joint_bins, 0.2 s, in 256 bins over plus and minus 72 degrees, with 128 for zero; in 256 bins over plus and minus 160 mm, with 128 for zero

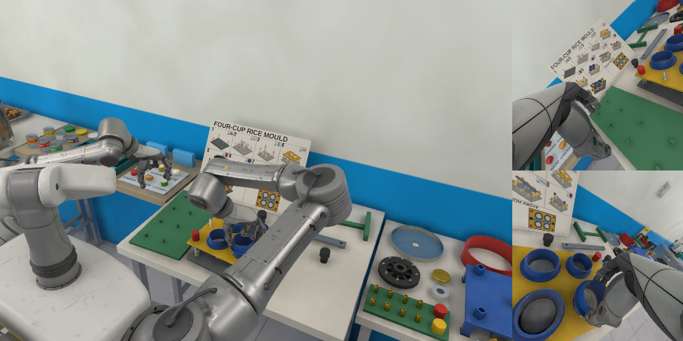R joints 101 36 -89 104 -107 97 -52, 557 -42 129, 1 0 -100, 76 -65 0, 57, tips 13 14 134, 26 86 135, 7 87 135, -11 46 61. L joints 40 77 -27 128 68 -75 42, 594 332 187, 0 -1 -100, -96 26 0, 71, tips 12 -7 134, 26 -94 136, 7 -94 135, -10 -44 71. Torso joints 664. Base. Camera -171 -496 893, 74 42 -52, 51 -86 3

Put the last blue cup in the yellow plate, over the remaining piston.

127 128 128 128 127 128 128 103 128 129 128 128 128 128 128 128 128 128 128 128 128 128 128 128 128 128 128 174 128 128 128 128 128 128 128 128 128 128 128 128 128 128 128 128
